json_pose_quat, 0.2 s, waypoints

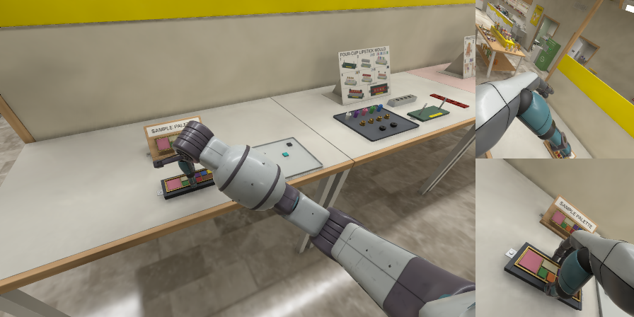R 761 -81 40, 1 -4 -100, 100 1 1, 55, tips 22 19 153, 30 94 154, 6 95 154. L 620 100 580, 76 -48 -44, -53 -85 0, 119, tips 21 14 152, 30 -130 154, 6 -130 154. Head -23 40. Camera 209 -33 565, 70 -30 -64, -39 -92 0
{"right": {"position": [0.761, -0.081, 0.040], "rotation": [0.016, 0.703, 0.711, -0.009], "gripper": 0.055, "thumb": [0.022, 0.019, 0.153], "index": [0.030, 0.094, 0.154], "middle": [0.006, 0.095, 0.154]}, "left": {"position": [0.620, 0.100, 0.580], "rotation": [0.148, 0.814, -0.233, 0.510], "gripper": 0.119, "thumb": [0.021, 0.014, 0.152], "index": [0.030, -0.130, 0.154], "middle": [0.006, -0.130, 0.154]}, "head": [-0.397, 0.701]}

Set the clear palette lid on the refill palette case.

{"right": {"position": [0.761, -0.080, 0.044], "rotation": [0.014, 0.706, 0.708, -0.003], "gripper": 0.040, "thumb": [0.021, 0.026, 0.152], "index": [0.030, 0.090, 0.154], "middle": [0.006, 0.092, 0.154]}, "left": {"position": [0.621, 0.101, 0.580], "rotation": [0.151, 0.812, -0.239, 0.511], "thumb": [0.021, 0.013, 0.152]}}
